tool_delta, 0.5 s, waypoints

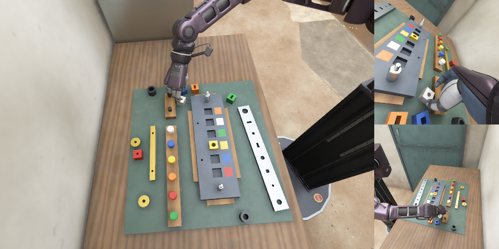R -40 546 399, 0 100 0, -34 0 -94, 19, tips 13 17 105, 13 61 105, 5 36 63, -8 33 56, -18 32 50. Base. Camera 599, -3 89 46, 100 3 0

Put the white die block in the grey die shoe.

R500500522500500500499t500500500m500500499l500500500 B500500500
